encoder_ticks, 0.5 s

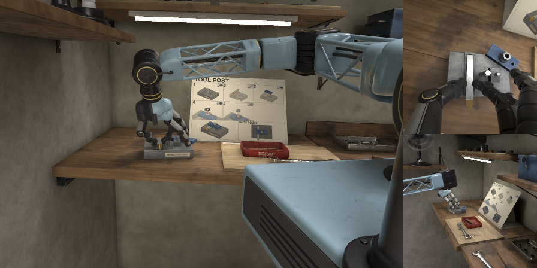R joints 17 81 83 99 69 -87 -3, 789 295 65, 46 -15 -87, -9 -99 13, 10, tips 0 -18 175, 30 94 176, 0 15 178, -30 95 176. Torso joints 538. Base. Camera -182 380 326, 94 -23 -24, -23 -97 4
2244,2970,2989,3175,2831,1059,2014,10,0,-18,175,30,94,176,0,15,178,-30,95,176,538,0,0,2048

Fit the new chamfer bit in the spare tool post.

2256,2974,2981,3193,2793,1082,2038,0,0,-2,168,30,94,176,0,-11,165,-30,95,176,537,0,0,2048
